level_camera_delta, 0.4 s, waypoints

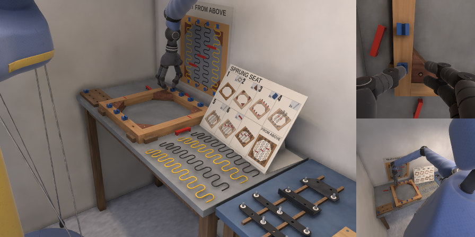R -46 615 1619, -8 100 -1, -82 -7 -57, 32, tips 0 -29 178, 15 25 178, -15 26 178. Base. Camera 696, 0 45 89, 100 0 0

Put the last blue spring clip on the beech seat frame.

R482471502500500500499t500502499i500500500m500500500 B500500500
